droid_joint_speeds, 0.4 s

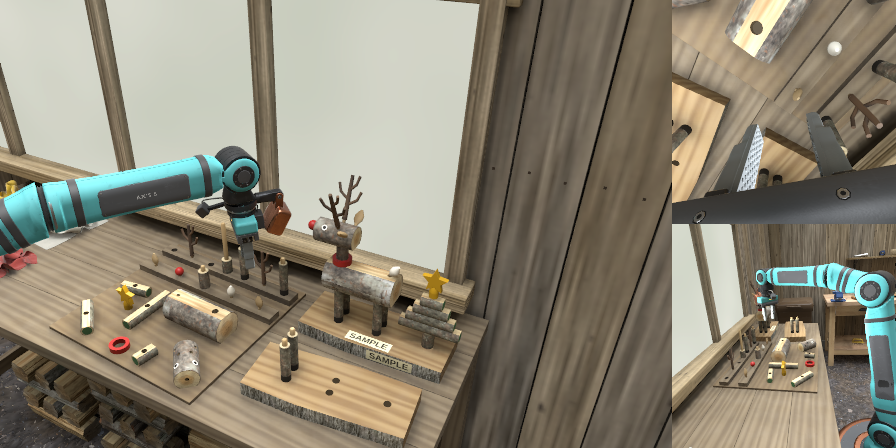R joints 28 6 84 -2 88 11, 651 -315 197, 2 -4 -100, 62 78 -2, 42. Base. Camera -161 -1076 930, 73 47 -50, 55 -84 1

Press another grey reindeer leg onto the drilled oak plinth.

[-0.29, 0.15, -0.12, 0.03, 0.00, 0.39, 0.61, 0.000, 0.000, 0.000]
